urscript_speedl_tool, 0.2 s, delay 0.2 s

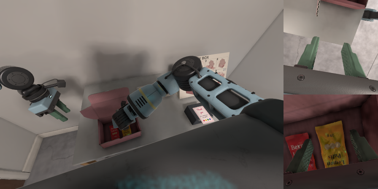R -104 581 284, -12 92 38, 95 0 31, 66. L -346 406 236, 23 97 -6, 30 -13 -95, 41. Base. Head -17 49. Camera 1415, 0 75 66, 100 0 0

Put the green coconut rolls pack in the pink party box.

speedl(in_tool([0.063, 0.164, -0.164, 0.01, 0.01, -0.02]), a=5) # right
rq_move(102) # right
speedl(in_tool([0.000, 0.000, 0.000, 0.00, 0.00, 0.00]), a=5) # left
rq_move(160) # left
set_base([0.000, 0.000, 0.00])
set_head([0.00, 0.00])
